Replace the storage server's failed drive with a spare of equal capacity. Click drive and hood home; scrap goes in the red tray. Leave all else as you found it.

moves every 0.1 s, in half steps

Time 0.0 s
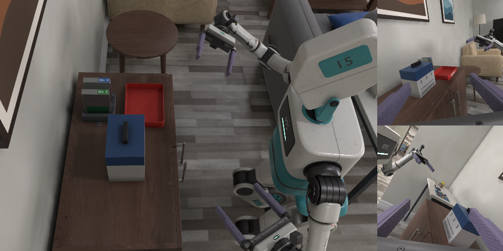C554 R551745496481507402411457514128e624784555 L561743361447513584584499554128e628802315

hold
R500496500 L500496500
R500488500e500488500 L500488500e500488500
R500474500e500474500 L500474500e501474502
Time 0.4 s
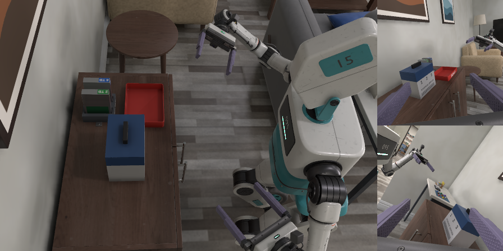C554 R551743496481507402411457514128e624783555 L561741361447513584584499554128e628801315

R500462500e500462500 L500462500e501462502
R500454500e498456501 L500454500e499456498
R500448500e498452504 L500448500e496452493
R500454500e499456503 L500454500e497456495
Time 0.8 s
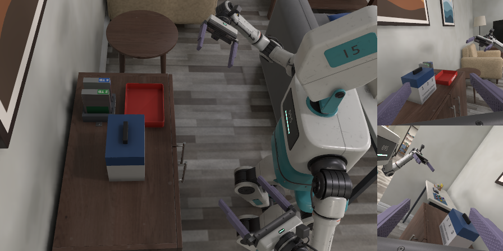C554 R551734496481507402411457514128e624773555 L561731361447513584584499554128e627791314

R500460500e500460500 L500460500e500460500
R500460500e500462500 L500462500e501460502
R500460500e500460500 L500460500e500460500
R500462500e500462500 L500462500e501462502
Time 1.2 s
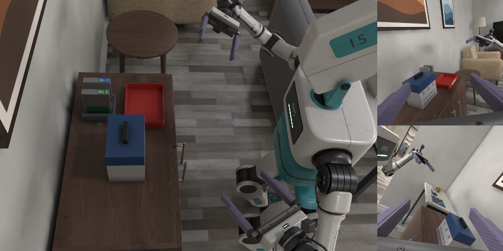C554 R551723496481507402411457514128e624764556 L561721361447513584584499554128e627782314

R500462500e500462500 L500462500e501462502
R500462500e500462500 L500462500e501462502
R500462500e500462500 L500460500e501462502
R500460500e500460500 L500460500e500460500
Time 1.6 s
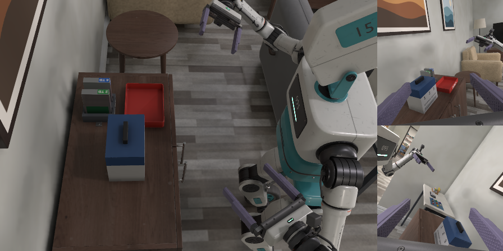C554 R551716496481507402411457514128e624756555 L561714361447513584584499554128e627773314

R500460500e500460500 L500462500e500462500
R500462500e500462500 L500462500e500462500
R500462500e500462500 L500462500e501462502
R500468500e503464498 L500468500e501466506
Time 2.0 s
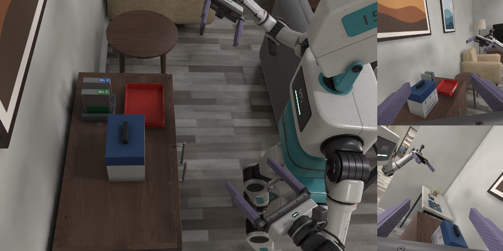C554 R551706496481507402411457514128e624747556 L561704361447513584584499554128e627765314

R500480500e505474497 L500480500e504476511
R500492500 L500492500
hold
hold
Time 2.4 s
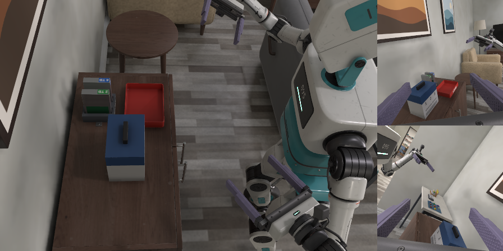C554 R551705496481507402411457514128e624744555 L561703361447513584584499554128e628762315

hold
hold
L500498500 B501500500
B509500503
B522500509
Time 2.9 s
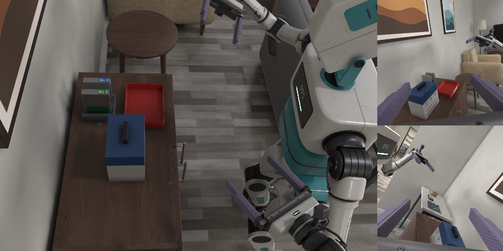C554 R549704495481507402411457514128e623744555 L560702360446513583584499555128e627762315

B537500514
B549501518
B555501520
B554501520
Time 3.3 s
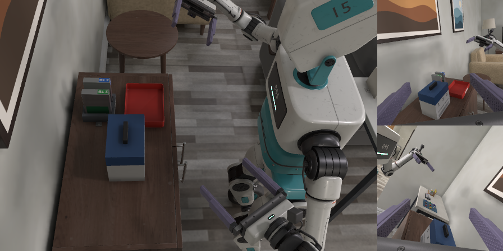C554 R526705491486507401410457510128e597744554 L544702357442513580581499559128e613762315

B548501518
B538501515
B523500509
hold
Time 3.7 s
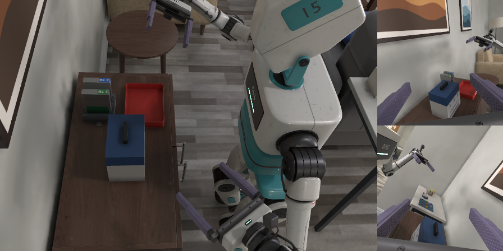C554 R505705486491507401410458505128e574744552 L529703352439513578578498562128e601762314

hold
hold
hold
hold
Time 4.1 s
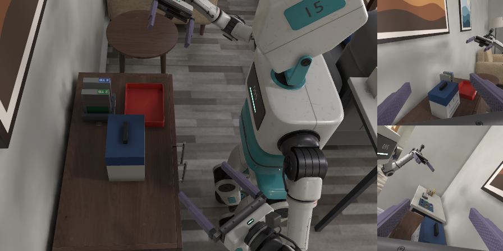C554 R507705486491507401410457506128e574744552 L531702353439513578578499562128e601762314

hold
L487508513498496497478
L469516525495492491500
L450528541494488485500
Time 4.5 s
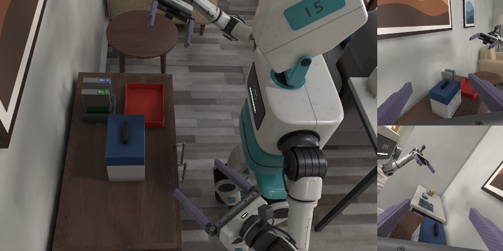C554 R507705486491507401410457506128e574744552 L526705357436518575576497565111e602761313

L435536552492484482500
L428542559490482478500
L429544560489480477500
L434540557490480478500
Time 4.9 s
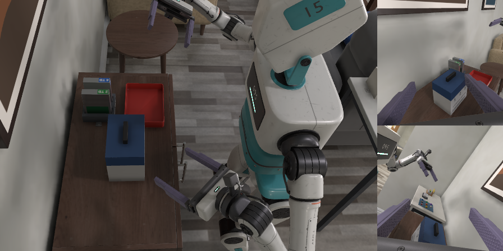C554 R507705486491507401410457506128e574744552 L512713368432532566567491574106e600750304

L441538553491482480500
L454532543493484483500
L471522529496488489500e485398462
L481512523496494493500e491406473
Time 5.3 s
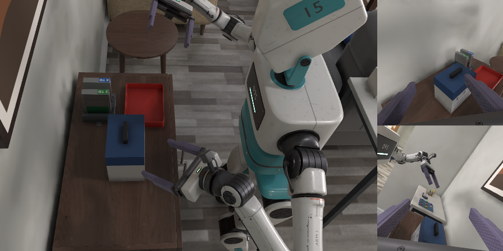C554 R507705486491507401410457506128e574744552 L502720378430545555556487582106e595727293

L482510517497496495500e492414482
L482512508499492494500e476464498
L483512510498492492500e447524513
L484512516496494493500e432546522
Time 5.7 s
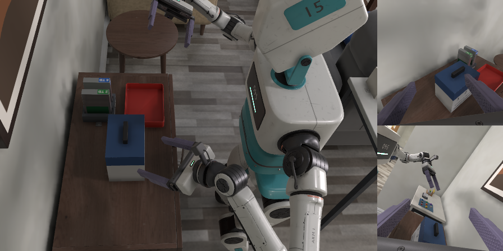C554 R507705486491507401410457506128e574744552 L498722380430549551552486584106e588720292

L480514521496494493500
L467526535494488485500
L455538550490480478500
L452540561488478475500
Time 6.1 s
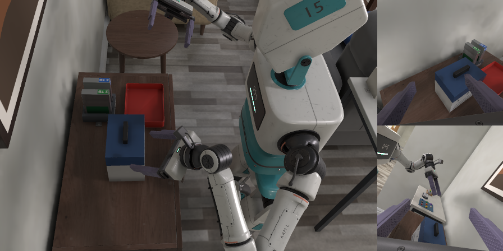C554 R507705486491507401410457506128e574744552 L490729390432561540540486590106e564729303

L458538562487478473500
L463538559488478475500
L466536557488478475500
L472532558488478475500e424472596
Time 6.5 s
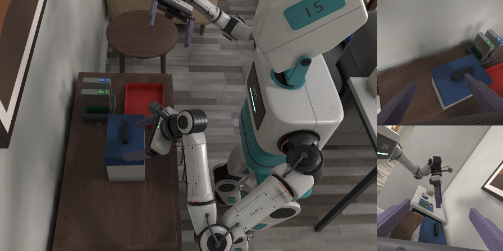C554 R507705486491507401410457506128e574744552 L482737403441577523522488597106e540728324

L475528561488480475500e435450587
L480526561488480475500e447438580
L484522560489478474500e457434581
L489518560490480476500e467430578
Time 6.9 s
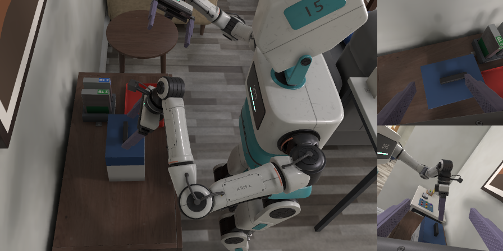C554 R507704486491507401410457506128e574743552 L477743416455589506504495600106e527715343

L490514554491482480500e476438577
L494508541494486485500e485456562
Re500498500 L497504527497490490500e494470541
L498502513500496496500
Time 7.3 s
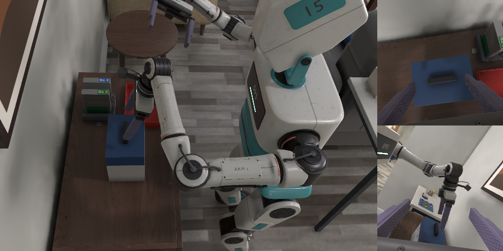C554 R507705486491507401410457506128e574743552 L476745424465594497494500600106e523704357

hold
hold
L500500500500500500500
hold
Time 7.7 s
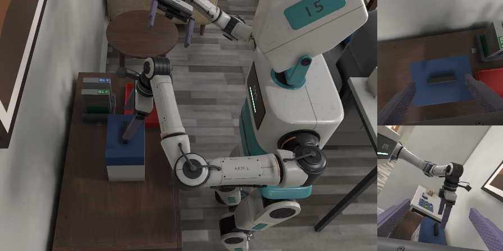C554 R507705486491507401410457506128e574744552 L476745424465594498494500600106e523704358

hold
L497514499
L494528501
L492542502
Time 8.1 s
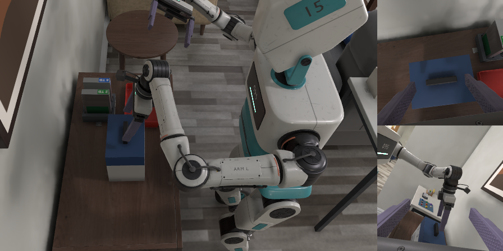C554 R507705486491507401410457506128e574744552 L475749424465594498494500600106e523706358

L490548503
L491546501
L496538500
L500530500
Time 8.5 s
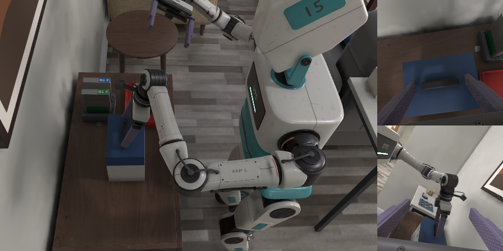C554 R507705486491507401410457506128e574744552 L474758424465594498494500600106e523710358

L500524500
L500514500
hold
hold
L500498500500502500460
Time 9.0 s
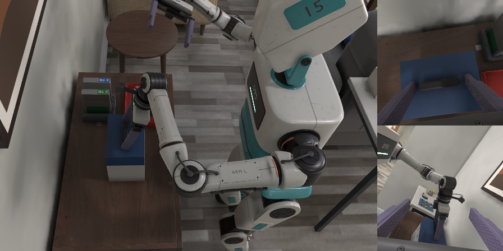C554 R507705486491507401410457506128e574744552 L474761425465594498494500600106e524712357

L500500500500502500460
L500500500500500500460
hold
L500500500500500500460
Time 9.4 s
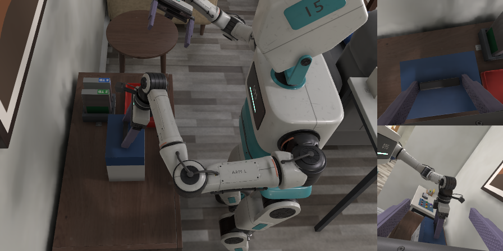C554 R507705486491507401410457506128e574744552 L474761424465594498494500600083e524712357

L500500500500500500460
L500500500500500500490
L500500500500500500490
L500500500500500500490
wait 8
R487504489502504496460 L500488500
R471510475504510491460 L500478500
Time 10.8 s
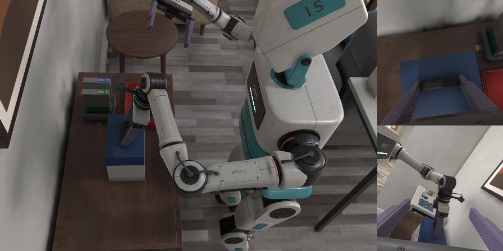C554 R506705485490508401409458506128e574743552 L474761424465594498494500600079e524712357

R456514461506518487460 L500466500
R447518450509524483500 L500452500
R439526448509528481460 L500448500
R436530450510528478460 L502432496
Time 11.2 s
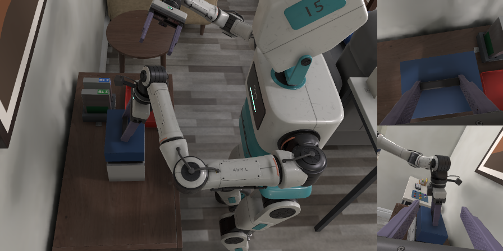C554 R494709475476516404407469519082e572740554 L474752424465594498494500600080e523707358

R439530452510528478460 L510426473e504452479
R442530453511528480500 L515434447e513438444
R444532456511530480500 L522454422e521448421
R446532460510530478500 L528478409e525478413
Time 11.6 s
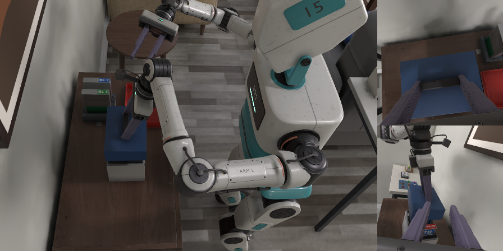C554 R482716465460529413408482536042e566734554 L477738414465594498494500600079e526696348

R451534464510528478500 L529492404
R455538466510528478500 L528498402
R460536468510528478500 L529498404
R466536469511528480500 L529498404
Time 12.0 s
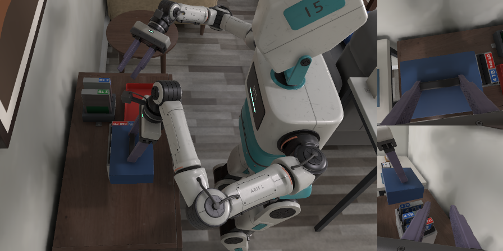C554 R473723458451541423414493551042e556731550 L482737396465594498494500600079e534697328

R468536473511528480500 L529498404
R471536475510528478500 L528498405
R475534477510528478500 L526498410
R480534477511528480500 L525498420
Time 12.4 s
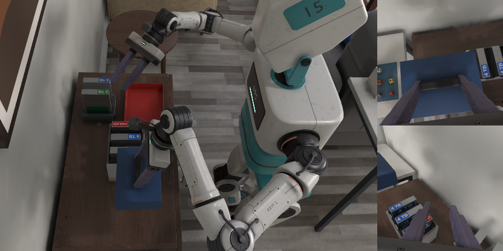C554 R466731452444556438426501567042e545730542 L489737375465594498494500600079e546700312

R485534479511528480500 L518500440
R491534480510528478500 L510500462
R493532481510528478500 L506498483
R498530480510528478500
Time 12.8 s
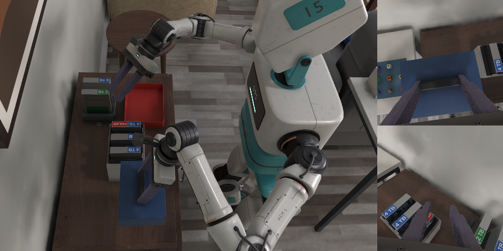C554 R463739446444571457444506583042e534729531 L492737363465594498494500600079e553701305

R503528482511528480500 L500498500
R507528480511526480500
R511526480508526479500
R516524479508528479500
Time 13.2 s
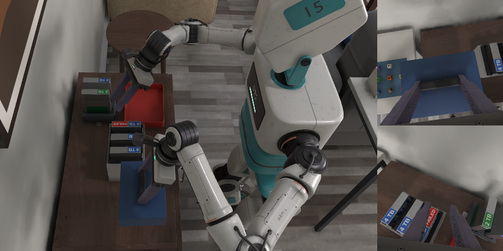C554 R464746442449582475464506593042e526726519 L492737363465594498494500600079e553701306

R520520479510528478500 L500498500
R524518477511526480500
R525516476511524480500e478474446
R525512479510522482500e481464456
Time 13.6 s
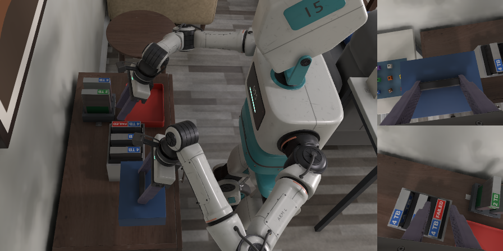C554 R469750437459591491484503599042e521722506 L492737363465594497494500600079e553701306

R520508483506518487500e486470464
R515504489504512491500e492480479
R509502495501506495500e497490490
hold
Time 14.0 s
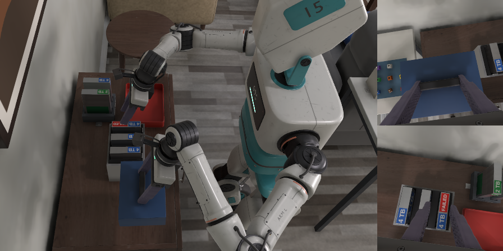C554 R472751435465594498494500600042e519717501 L492737363465594498494500600079e553701306

hold
hold
R499518510e503498517
R498538517e507500531
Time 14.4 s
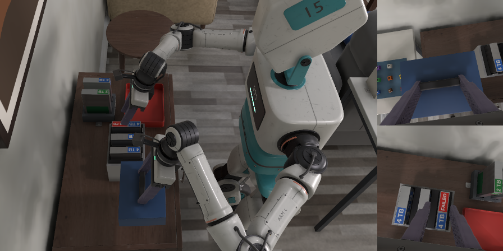C554 R472752435466594498494500600042e519717502 L492737363465594498494500600079e553701306

R498550517e508510530
R499556510e508524518
R499558505
R499556503
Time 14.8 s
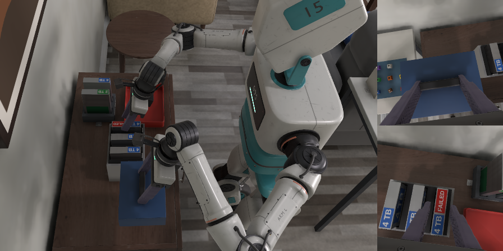C554 R472764438466594498494500600042e521721507 L492737363465594498494500600079e553701306

R501548502
R500538500
R500522500
hold
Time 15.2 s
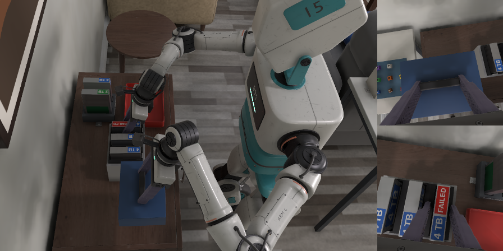C554 R472773438466594498494500600042e522725507 L492737363465594498494500600079e553701306

hold
R500498500500498500460
R500498500500498500460
R500498500500500500460
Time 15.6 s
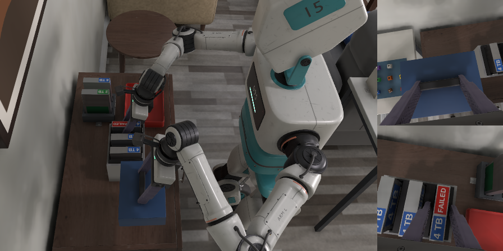C554 R472773438466594498493500600042e522725508 L492737363465594498494500600079e553701306

hold
R500500500500500500474
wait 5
R500488500
R500476500
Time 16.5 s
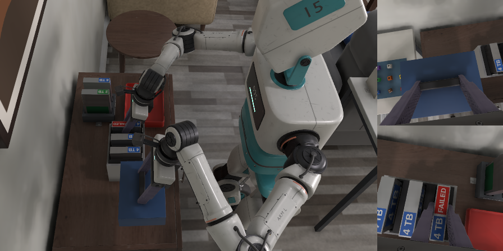C554 R472773438466594498494500600026e522725508 L492737363465594498494500600079e553701306

R500460500
R500440500
R502422499
R500418500
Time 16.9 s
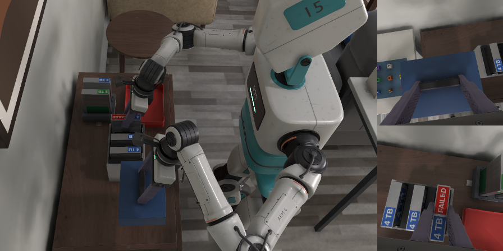C554 R472760438466594498493500600026e520720507 L492737363465594498494500600079e553701306

R500402500e489426497
R503396501e491404501
R504396507e501406509
R505404520e508414514
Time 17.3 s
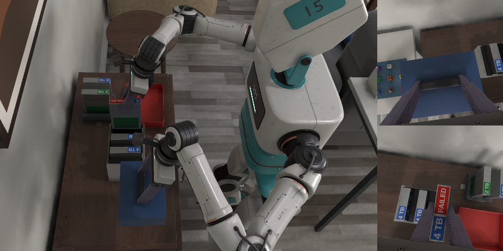C554 R472739439466594498493500600026e519702507 L492737363465594498494500600079e553701305

R513428550501502502500e521430543
R522452580e531460572
R526474599498502501500
R527492605
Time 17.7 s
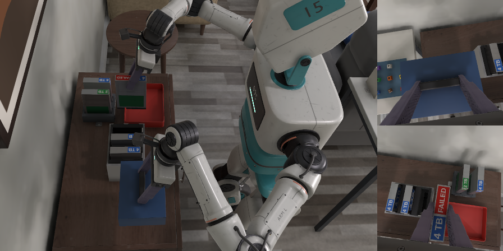C554 R477730457466594498495500600026e525693521 L492737363465594498494500600079e553701306

R528500607502504499500
R529500604
R528514602
R523534595500502500500
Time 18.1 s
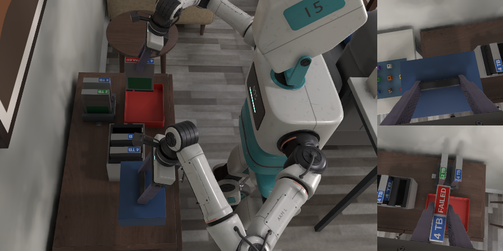C554 R482733479466594499496500600026e537697539 L492737363465594498494500600079e553701306

R520562574
R513582550
R509592527
R504588511
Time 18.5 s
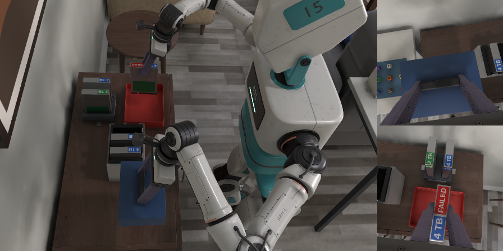C554 R485752489465594499497500600026e548706550 L492737363465594498494500600079e553701306

R503568501
R502542499
R502518499
hold
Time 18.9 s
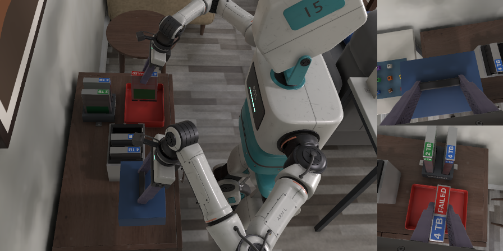C554 R485761489466594499497500600026e549710551 L492737363465594498494500600079e553701306

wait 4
R502494499
hold
hold
hold
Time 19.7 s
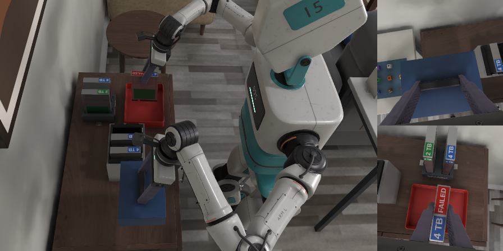C554 R485761489466594499497500600026e549710551 L492737363465594498494500600079e553701306

R502508499
R502524499
R503540501
R501544502
